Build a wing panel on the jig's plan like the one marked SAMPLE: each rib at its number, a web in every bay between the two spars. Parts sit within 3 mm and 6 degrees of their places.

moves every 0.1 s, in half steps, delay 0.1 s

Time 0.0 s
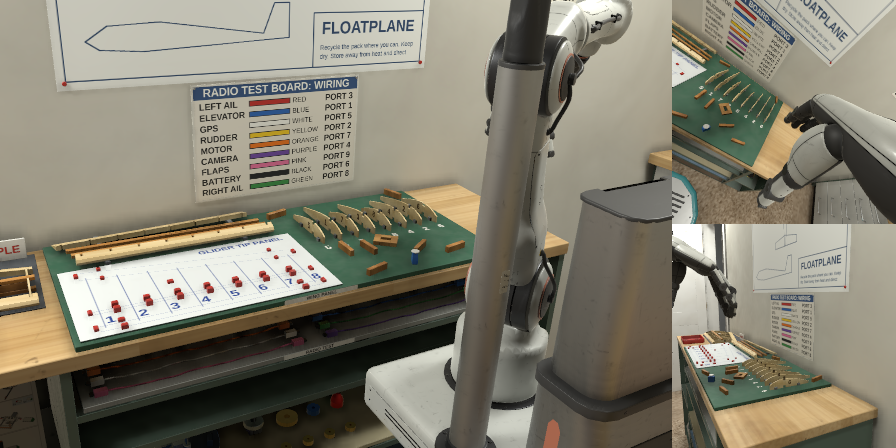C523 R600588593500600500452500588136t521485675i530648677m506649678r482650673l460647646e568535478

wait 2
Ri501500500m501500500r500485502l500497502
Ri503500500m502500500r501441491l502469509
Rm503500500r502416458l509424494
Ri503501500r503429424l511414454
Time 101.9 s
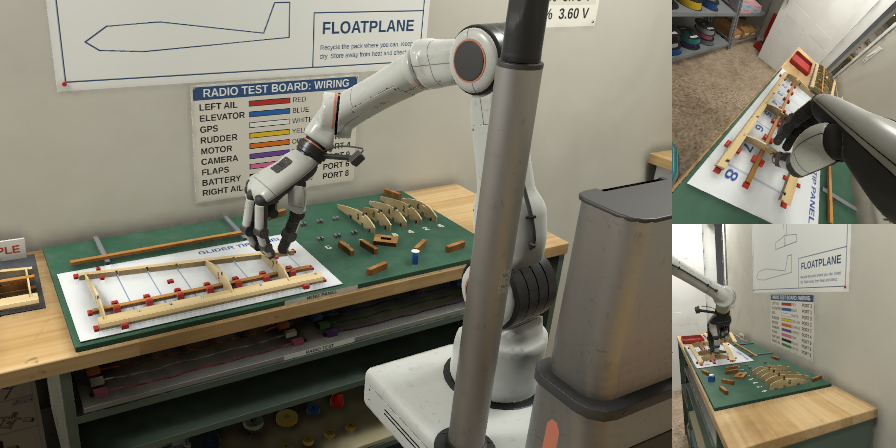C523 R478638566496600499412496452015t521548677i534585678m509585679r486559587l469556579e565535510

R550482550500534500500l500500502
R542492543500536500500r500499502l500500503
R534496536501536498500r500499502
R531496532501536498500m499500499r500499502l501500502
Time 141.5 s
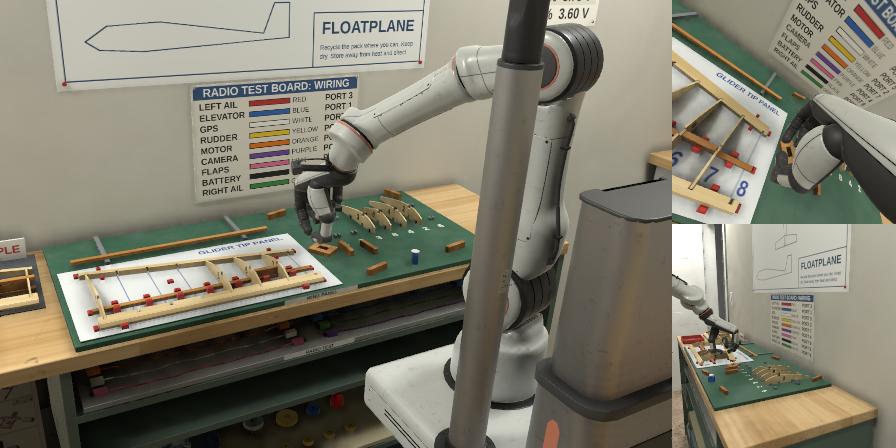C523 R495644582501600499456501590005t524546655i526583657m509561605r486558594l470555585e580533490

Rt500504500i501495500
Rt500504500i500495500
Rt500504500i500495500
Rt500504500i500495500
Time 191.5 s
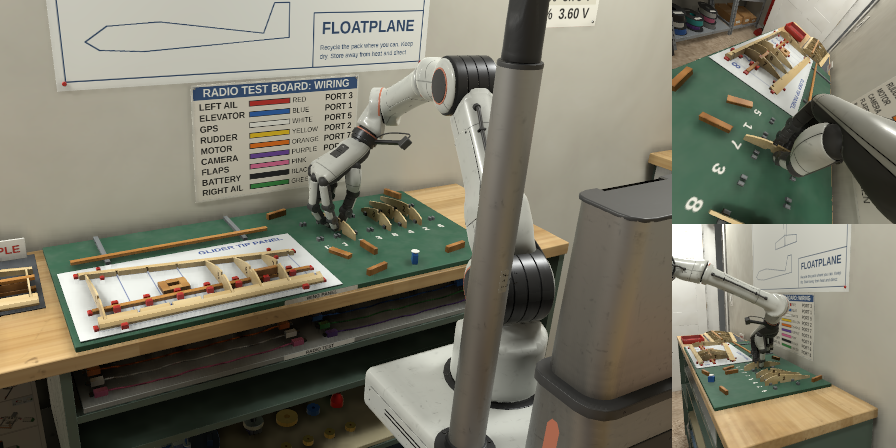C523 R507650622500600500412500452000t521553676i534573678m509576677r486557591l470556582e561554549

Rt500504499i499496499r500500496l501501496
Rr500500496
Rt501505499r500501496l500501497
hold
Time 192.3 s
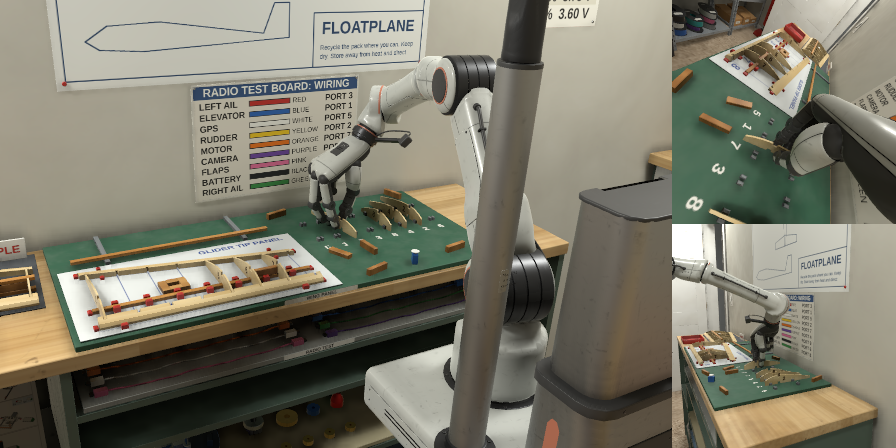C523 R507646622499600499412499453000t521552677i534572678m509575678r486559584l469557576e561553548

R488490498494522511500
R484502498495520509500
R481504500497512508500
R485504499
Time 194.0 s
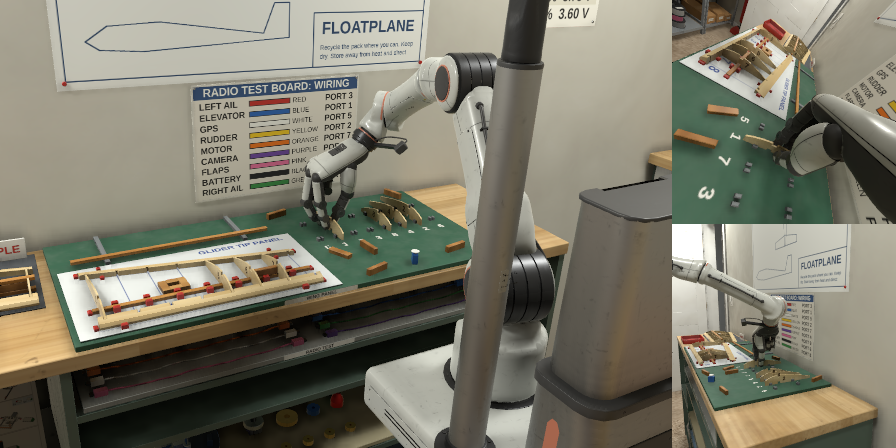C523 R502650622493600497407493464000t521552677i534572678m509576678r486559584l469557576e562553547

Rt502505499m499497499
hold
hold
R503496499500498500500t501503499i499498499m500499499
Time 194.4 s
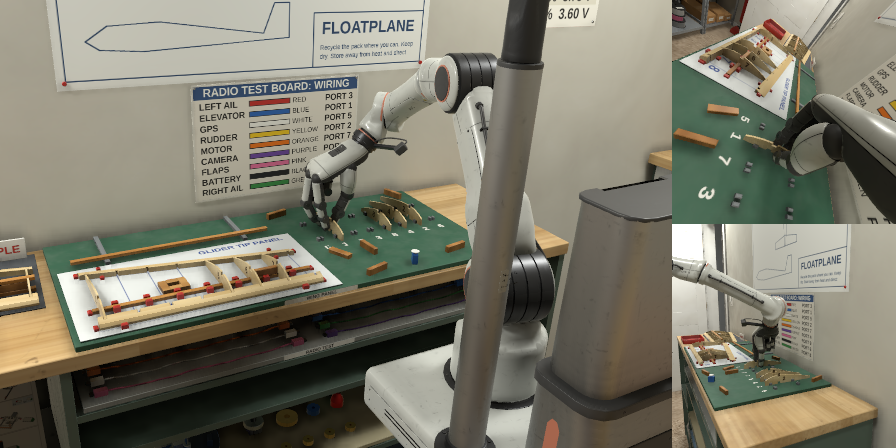C523 R502650622493600497407493464000t522552677i534572678m508575678r486559584l469557576e562553547

R503496499501496498500t500500499i500501500m501500500
R503496499501492498500t500499500m501501500
R503496499501490498500t500498500i500502500m500502500
R503494499501488498500t500498500i500502500m500503500
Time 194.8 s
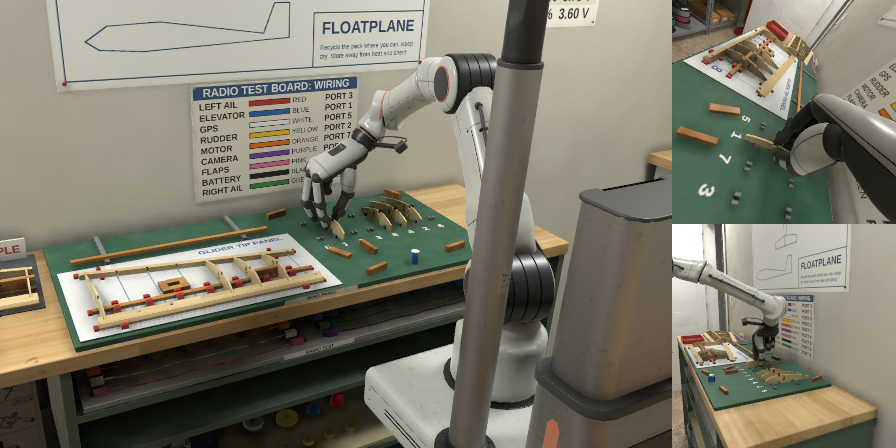C523 R503650622494600497409494459003t521551677i534573678m509576678r486559584l469557576e561554548

R503492499501486496500t500497500i500503500m500504500
R501492498501488496500t500495500i500513501m500507500r500499503l500499502
R501490498501492498500t500497500r500497505
R503494499t500501500i500507500r500497505l500500502
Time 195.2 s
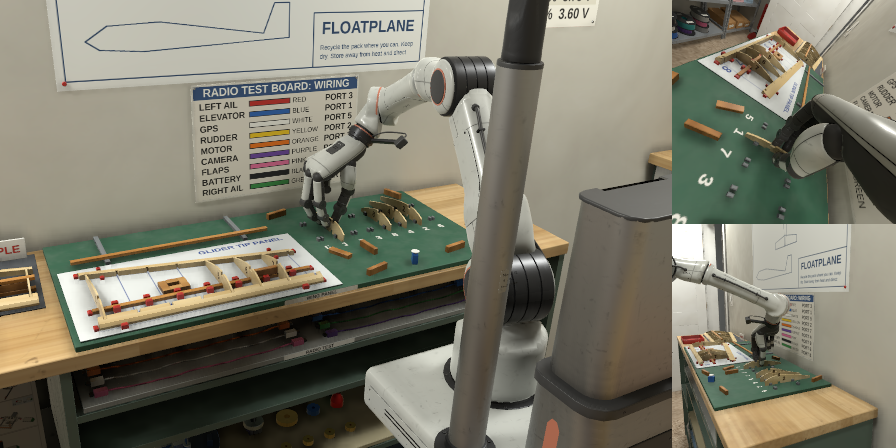C523 R503648622497600498413496452016t521546677i534584679m509583678r486558586l469556578e560555549

Rt500502500r500498504l501500502
Ri500499499r500500503l501500502
Rr500500503l501500502
Rt500503500i500496500m500497500r500501504l501499505
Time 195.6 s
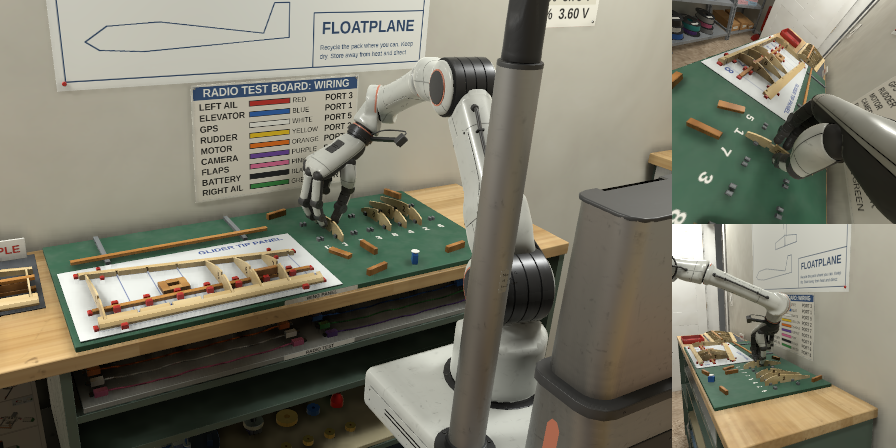C523 R503648622497600498413496451015t521548677i534585678m509584678r486556591l469556580e560555550

Rt500505500i500495500m500495500
Rt500505500i500495500m500495500
Rt500505500i500494500m500495500
Rt500505500i500495500m500495500
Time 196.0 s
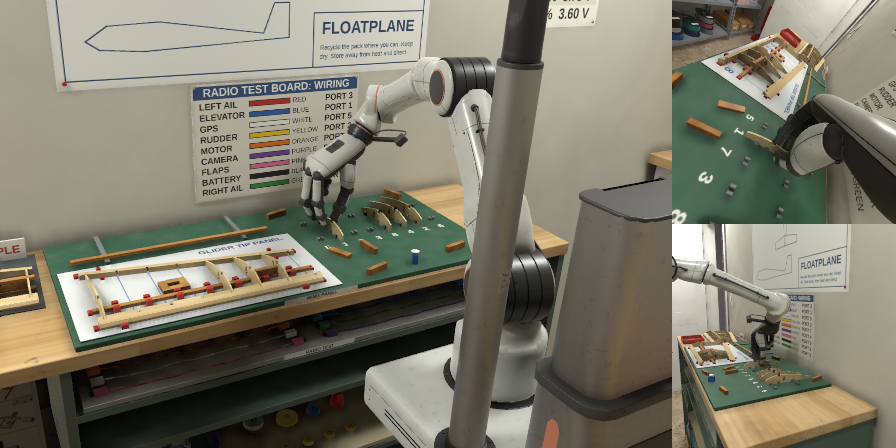C523 R503648622497600498413496451005t521553677i534580678m509579678r486557594l470555584e560555550

Rt500505500i500494500m500495500
Rt500501499i499498499m500499499
R500500500t500505498i499497499m500499499r500501497l500500498
Rr500500496l501500496
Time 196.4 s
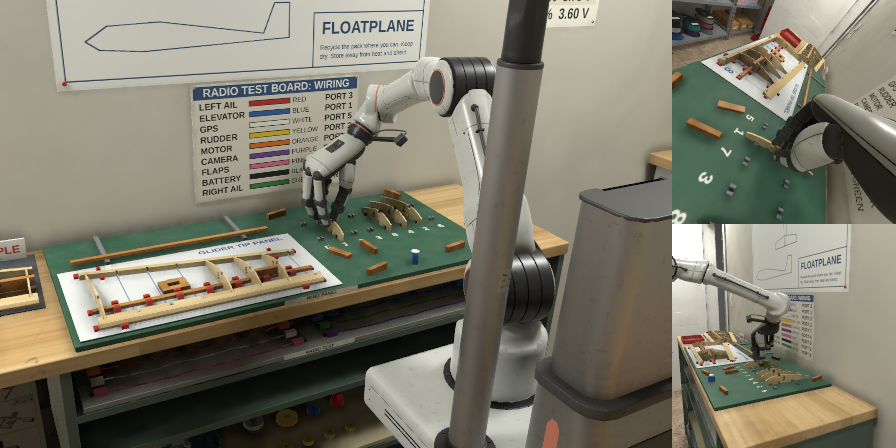C523 R503648622497600498413496451001t521554677i534576679m509576678r486557594l470555584e560555550

R501496498t501507498m500497499r500500496
R501490498i499497499r500500496l501501496
R501486498r500500496l500501497
R501484498
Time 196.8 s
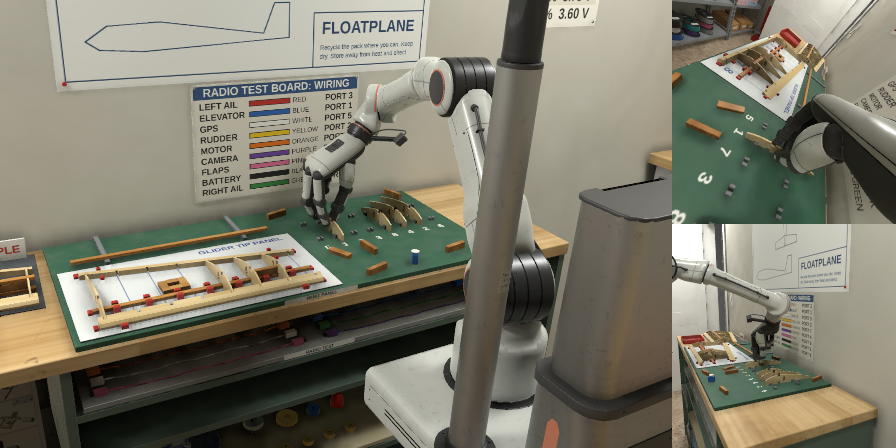C523 R503647622497600498413496452000t521555677i534576679m509576678r486557588l470556579e560555549

R501482498t501505499r500501497l500501497
R501480498
R501486498
Rr499502498
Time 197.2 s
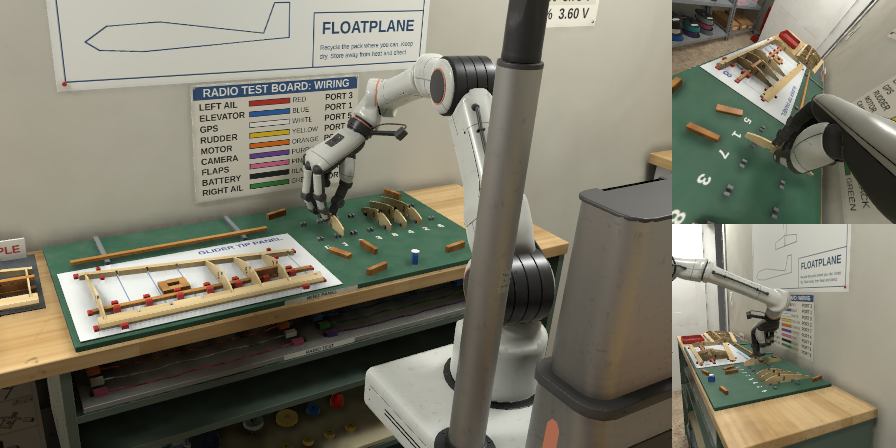C523 R503643622497600498413496452000t521555677i533576679m509576678r486558585l470557576e560554549

hold
hold
R498478495
R490460486
R470456464
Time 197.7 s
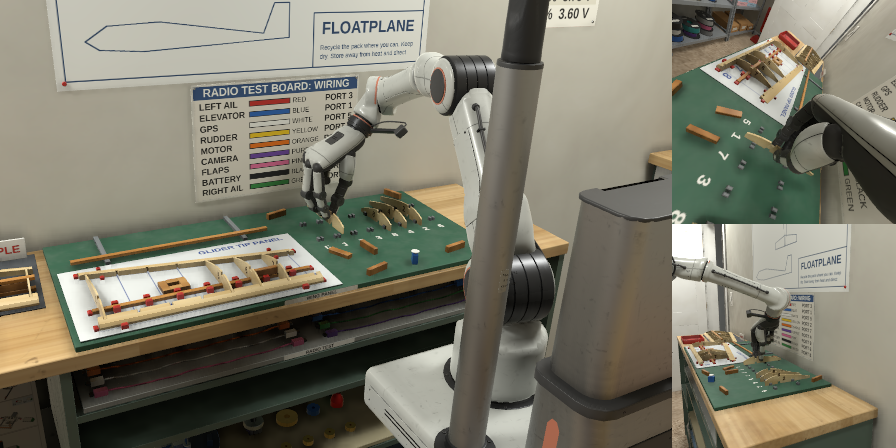C523 R502640621497600498413496452000t521555677i533576679m509576678r485559584l469557576e560553547

R451464442
R437474428
R434484423
R431494420
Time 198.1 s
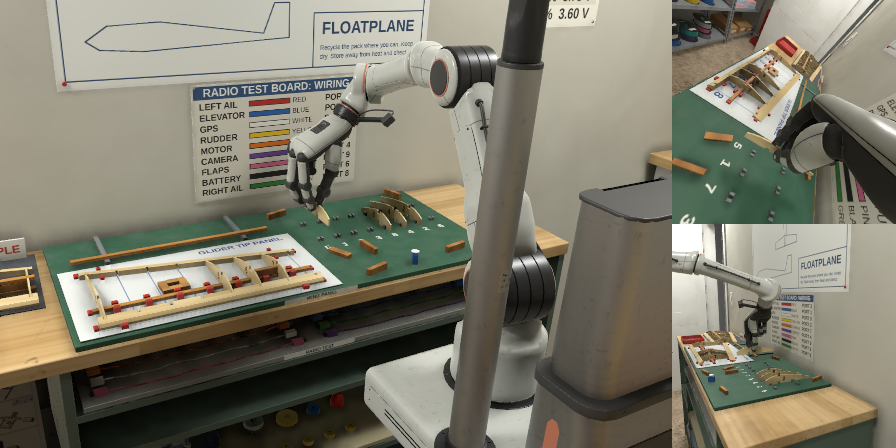C523 R491634609497600498413497451000t521555677i533576679m509576678r485559584l469557576e558547537

R433496421
R431498420
R431496420
R434498423
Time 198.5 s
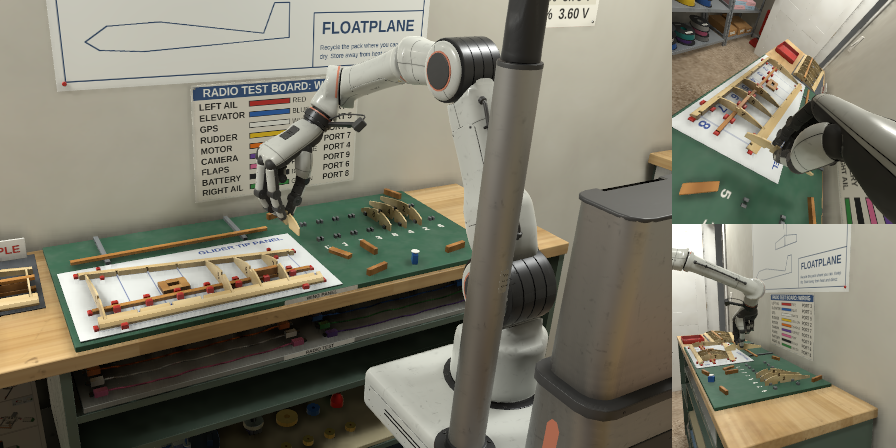C523 R473634590498600498413497451000t521555677i533576679m509576678r485559584l469557576e555543528

R433498421
R433498421
R433496421
R434496423
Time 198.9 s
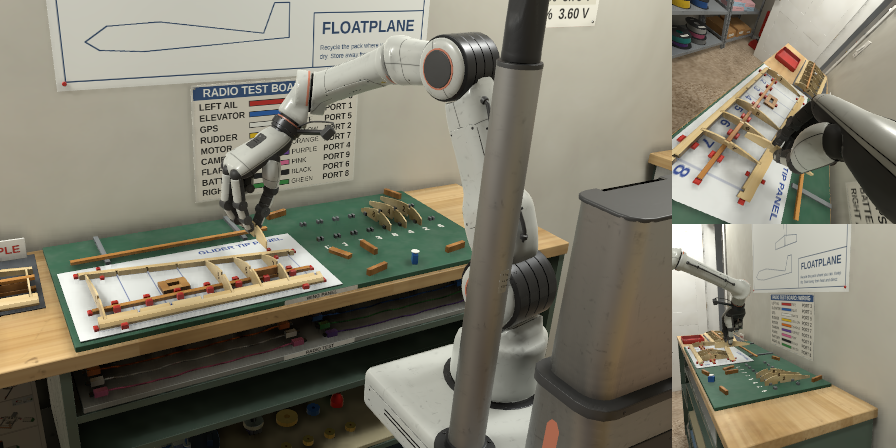C523 R460633574498600498413497451000t521555677i533576679m509576678r485559584l469557576e552541521

R434498423
R433498421
R431498420499500504500
R432498423
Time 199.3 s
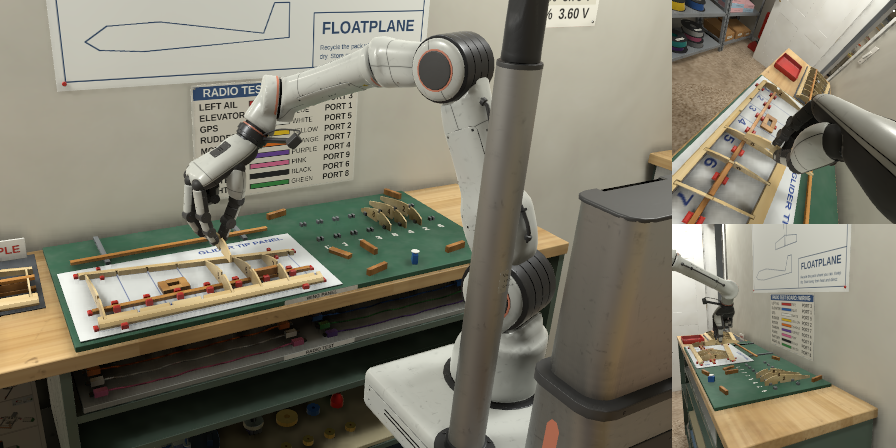C523 R442634555498600498413497451000t521555677i533576679m509576678r485559584l469557576e548541516

R433502425
R437510428499502502500
R446518436
R465522456499500504500
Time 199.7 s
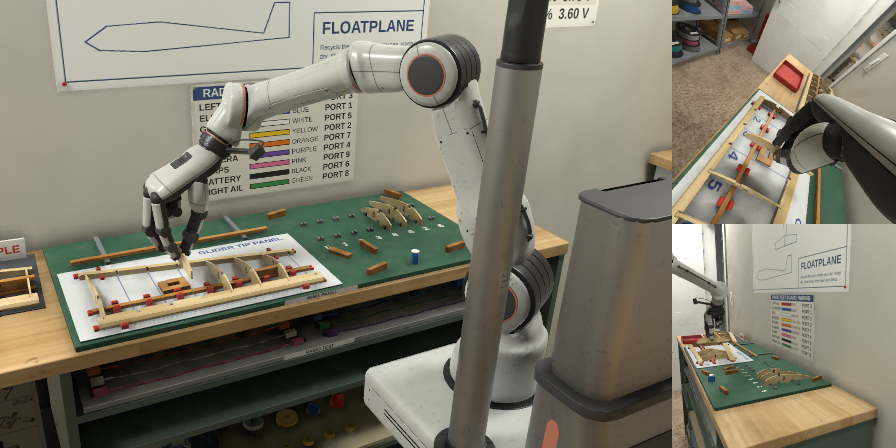C523 R430635541498600497412497452000t521555677i533576679m509576678r485559584l469557576e542543513

R484522479
R496516494
hold
R502498501
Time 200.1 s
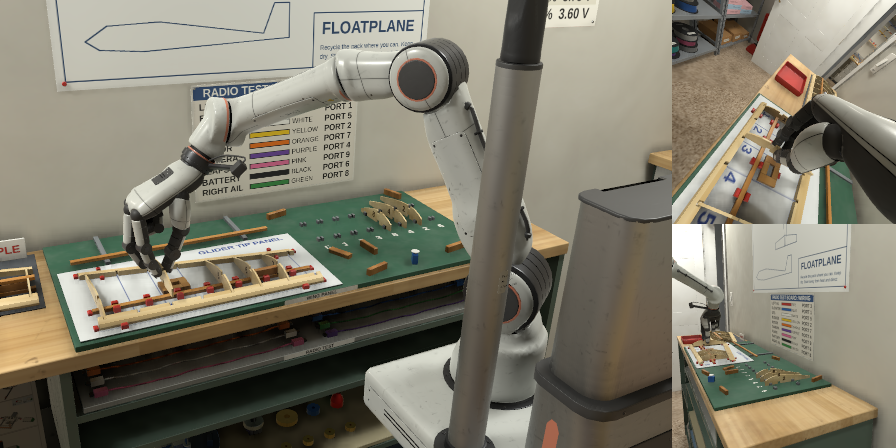C523 R425640537497600497413496452000t521555677i533576679m509576678r485559584l469557576e540543513

hold
hold
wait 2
R504496501
hold
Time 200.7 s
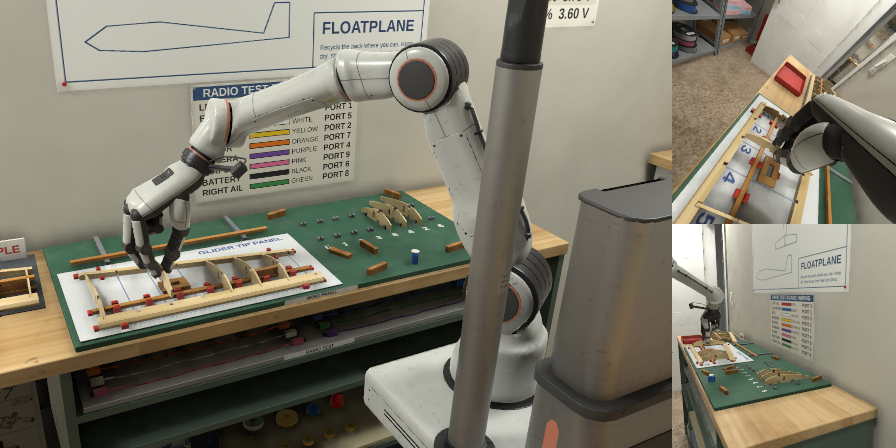C523 R426639537496600497413495452000t521555677i533576679m509576678r485559584l469557576e540543513

hold
R503498499
hold
R503500497
R501504496
R499508496
R499510496
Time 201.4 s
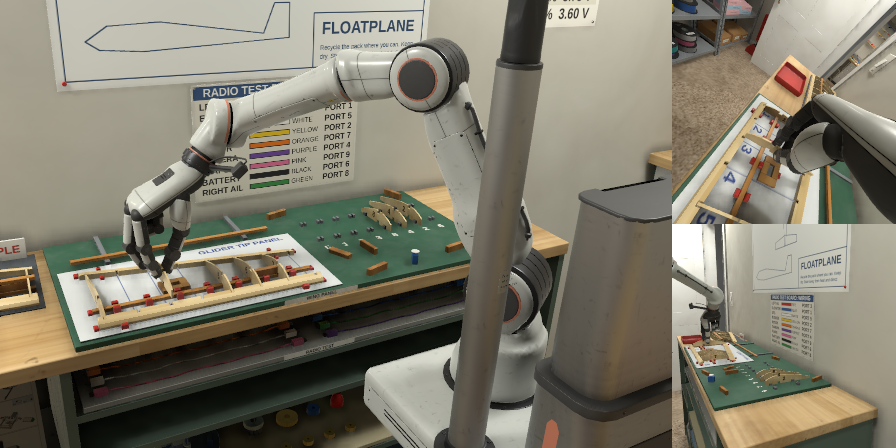C523 R425641536496600497413495452000t521555677i533576679m509576678r485559584l469557576e540543513

R501508496
R503506499
R503506499
R503508499
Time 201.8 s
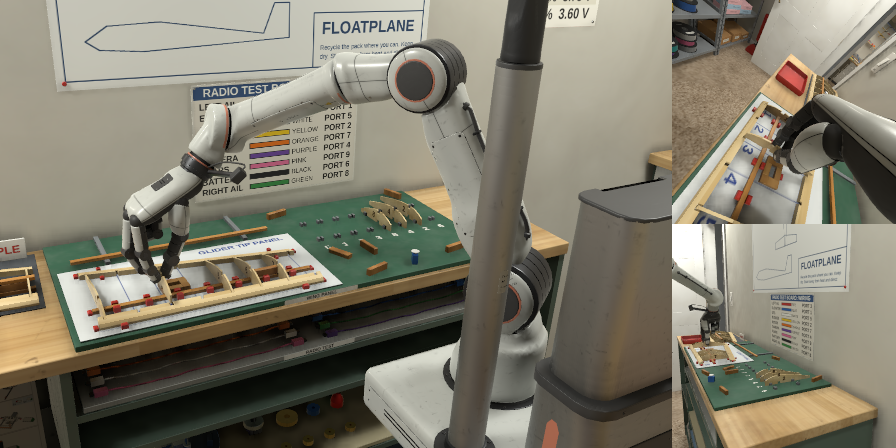C523 R425643536496600497413495452000t521555677i533576679m509576678r485559584l469557576e539544514

R503508499
R503508499
R504506499
R504506499
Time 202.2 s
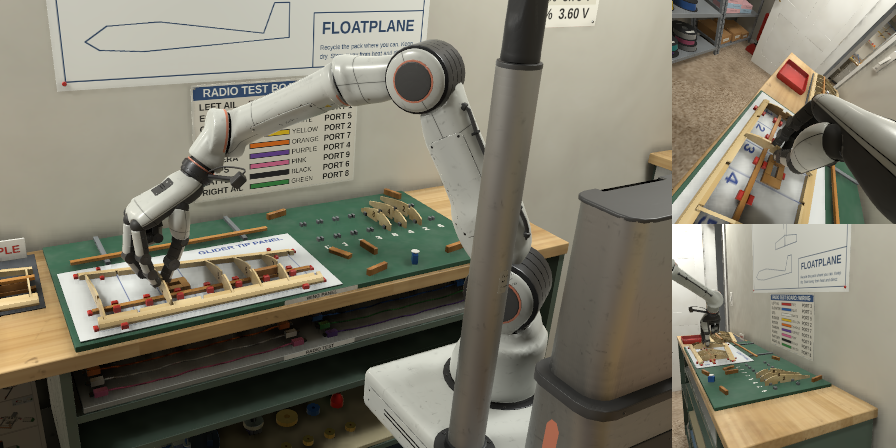C523 R425645536496600497413495452000t521555677i533576679m509576678r485559584l469557576e539544514

R503506499
R503508499
hold
hold
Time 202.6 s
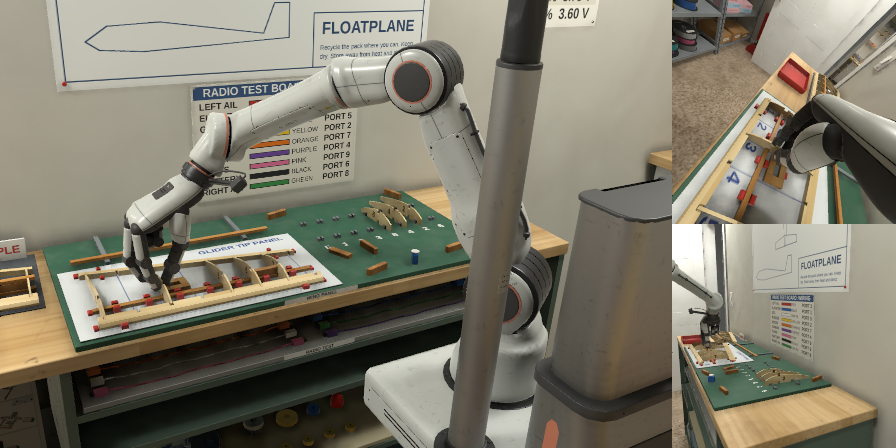C523 R425647536496600497413495452000t521555677i533576679m509576678r485559584l469557576e539544514

hold
Rt500504499i500498499m499498499
R504496501t500501500i500499500m500499500
R502494501t500499500i500501500m500501500
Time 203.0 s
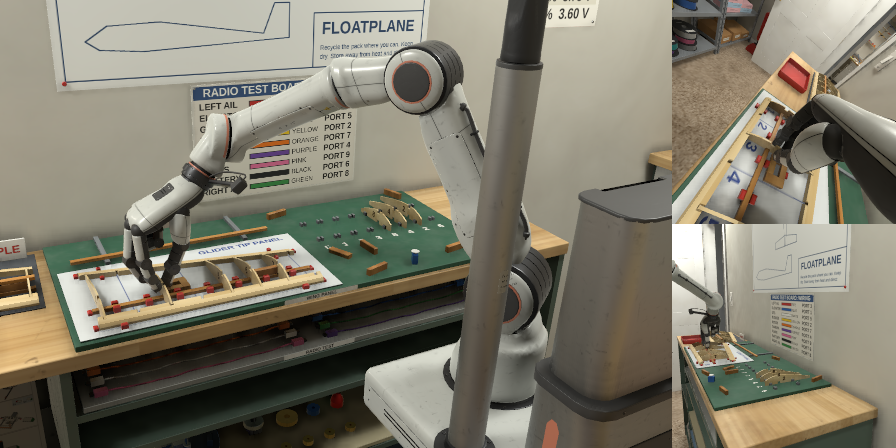C523 R425646536496600497413495452000t521555677i534576679m509576678r485559584l469557576e539544514

R503492499t500499500i500502500m500502500
R503490499t500498500i500502500m500502500
R504484501t500497500i500503500m500503500
R505466504t500494500i500507500m500506500r500499502l500499502
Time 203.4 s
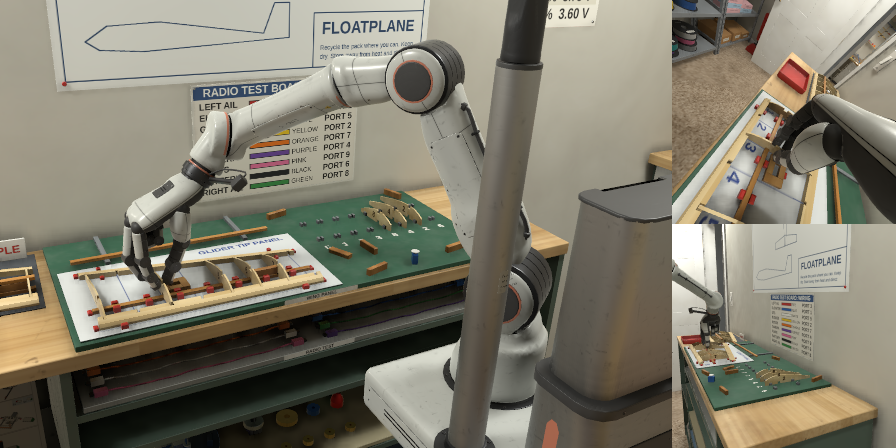C523 R425644536496600497413495452005t521552677i534579679m509579678r485559584l469557576e539544514

R513452511m500506500r500498504l500499505
R535452532t500497500r500498507l501499506
R559462555r500499507l501499506
R572478566r500500503
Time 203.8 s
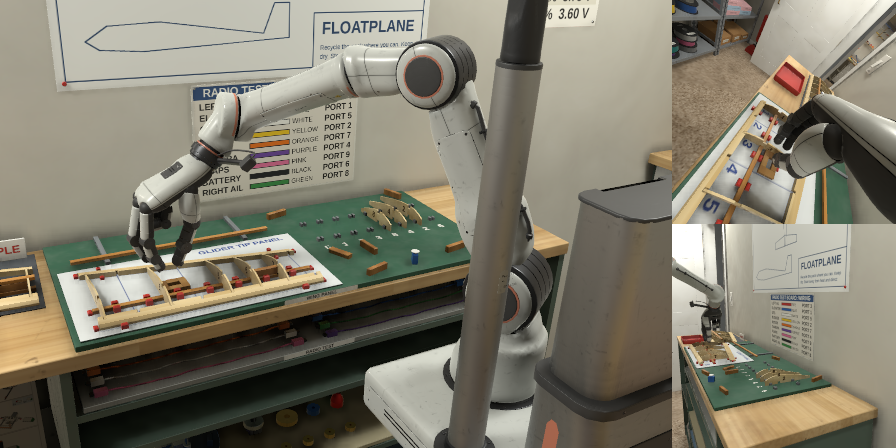C523 R432635543496600497413495452015t521548677i534585679m509585678r486557591l470556582e545541513

R575490569r500500503
R576496572
R576498572
R577500575l501500501
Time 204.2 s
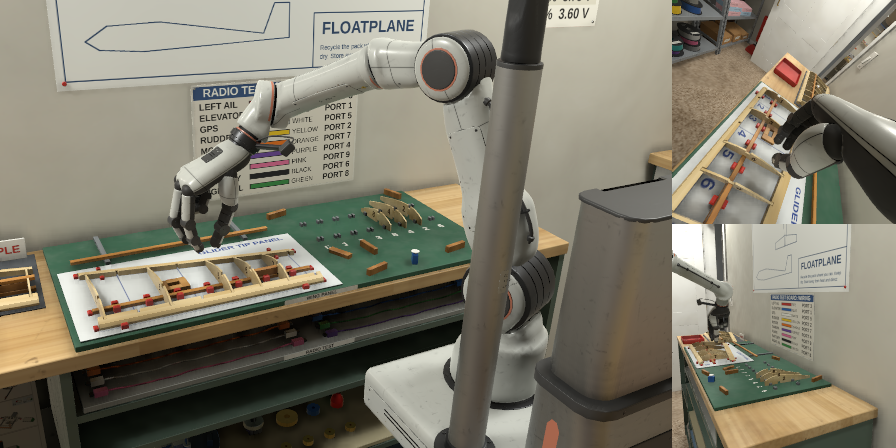C523 R451634560495600497413494452016t521548677i534585679m509585678r486557594l470555584e552540516

R576500572
R576500572
R578500573
R577500575
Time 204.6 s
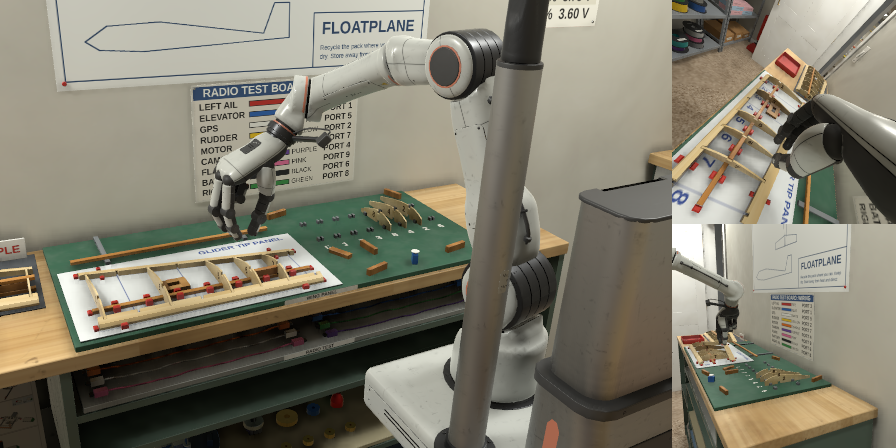C523 R467634576495600497413494452016t521548677i534585679m509585678r486557594l470555585e556540520

R576500572
R576500572501498496500
R576500572
R574500571501500498500
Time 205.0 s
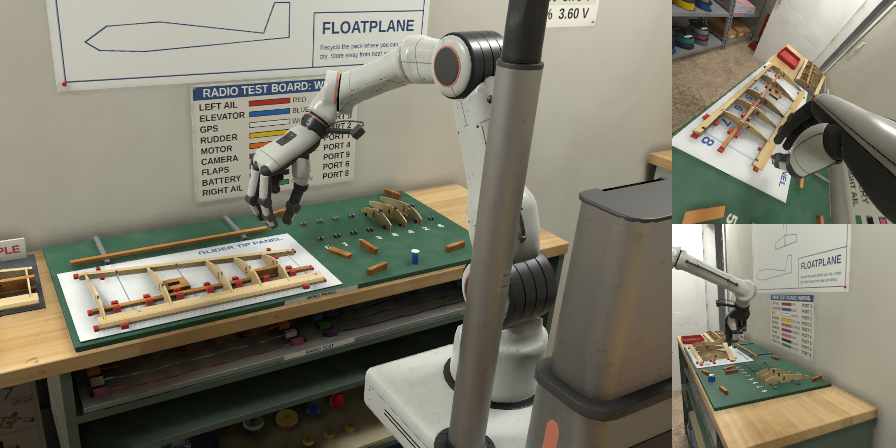C523 R483634592496600497413495451016t521548677i534585679m509585678r486557594l470555585e559541527

R576500572
R576502572
R576502572
R576500572
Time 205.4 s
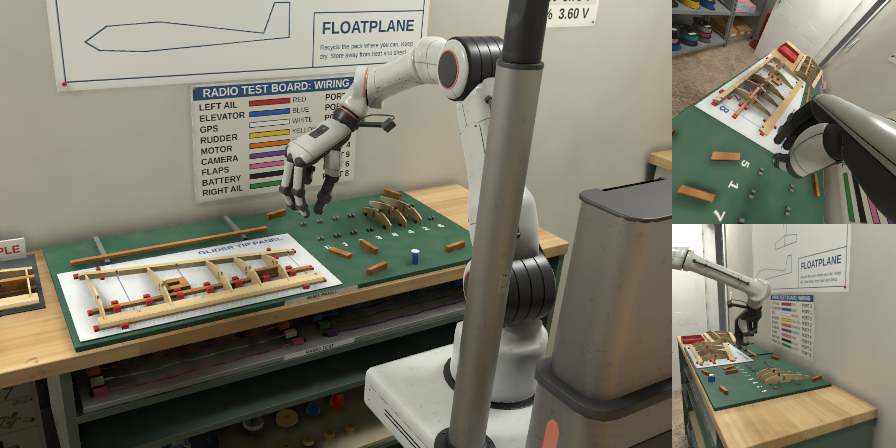C523 R497634606495600497413495452016t521548677i534585679m509585678r486557594l470555585e562545535

R575500574
R575500574
R576502572501498498500
R574504571
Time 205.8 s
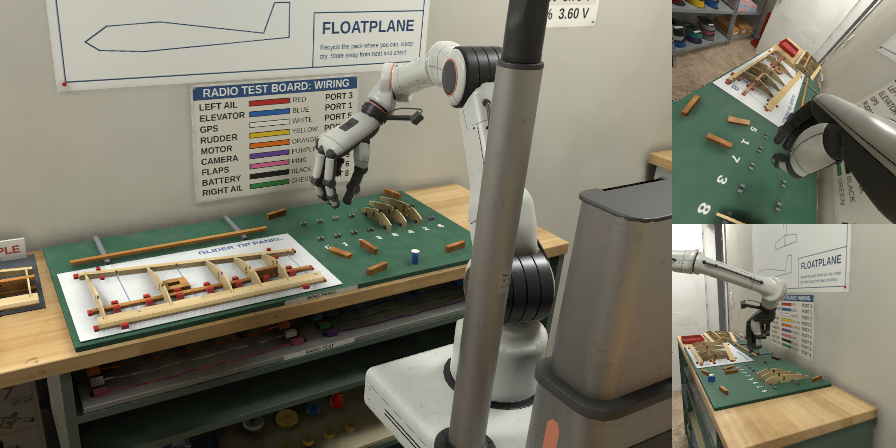C523 R516634624496600497413495451016t521548677i534585679m509585678r486557594l470555585e565551546

R572508571
R569516567
R562522558
R540526538503500499500
